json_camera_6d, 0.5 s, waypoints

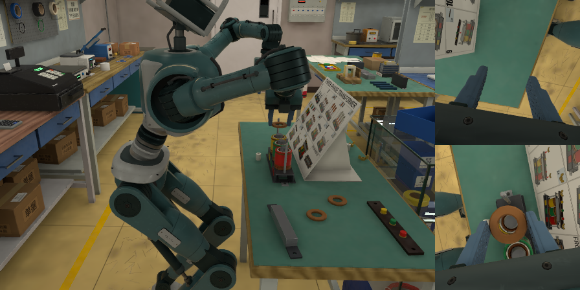R 206 -77 1217, 1 68 73, 100 2 -3, 51. L 190 -205 1385, -1 93 38, -100 -1 2, 55. Base. Camera 525, 0 -93 -37
{"right": {"position": [0.206, -0.077, 1.217], "rotation": [0.030, -0.730, 0.683, 1.000, 0.017, -0.026], "gripper": 0.051}, "left": {"position": [0.190, -0.205, 1.385], "rotation": [-0.024, 0.377, -0.926, -1.000, -0.015, 0.020], "gripper": 0.055}, "base": [0.000, 0.000, 0.000]}

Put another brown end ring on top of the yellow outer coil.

{"right": {"position": [0.208, -0.046, 1.231], "rotation": [0.030, -0.731, 0.682, 0.999, 0.016, -0.028], "gripper": 0.046}, "left": {"position": [0.190, -0.205, 1.385], "rotation": [-0.024, 0.377, -0.926, -1.000, -0.015, 0.020], "gripper": 0.055}, "base": [0.000, 0.000, 0.000]}
